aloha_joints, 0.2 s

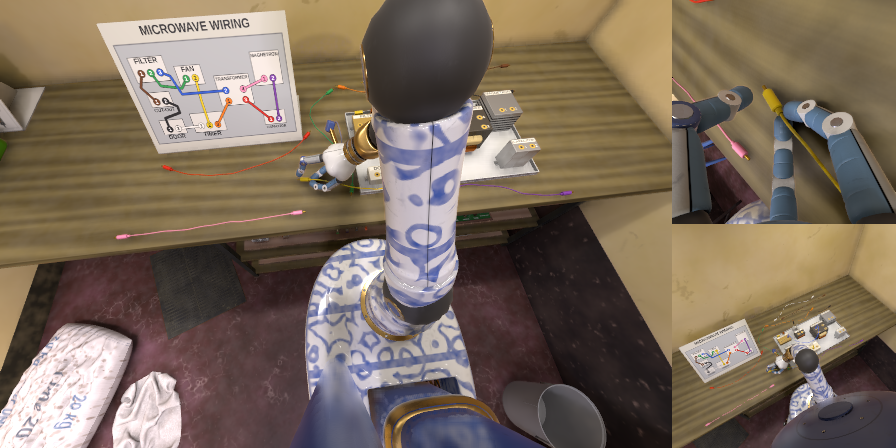R joints -31 19 -35 137 75 54 37, 399 157 868, 12 65 -75, -14 -74 -66, 22, tips 0 -40 146, 7 4 147, -7 4 147. Torso joints 454. Base. Head -7 66. Camera 0 144 1455, 41 -5 -91, -12 -99 0
[-0.537, 0.336, -0.609, 2.383, 1.315, 0.946, 0.643, 0.15, 0.000, -0.040, 0.146, 0.007, 0.004, 0.147, -0.007, 0.004, 0.147, 0.454, 0.000, 0.000, 0.000, -0.120, 1.149]

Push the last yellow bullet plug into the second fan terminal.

[-0.489, 0.369, -0.597, 2.392, 1.369, 1.013, 0.559, 0.14, 0.000, -0.039, 0.147, 0.006, 0.004, 0.147, -0.007, 0.004, 0.147, 0.454, 0.000, 0.000, 0.000, -0.120, 1.149]
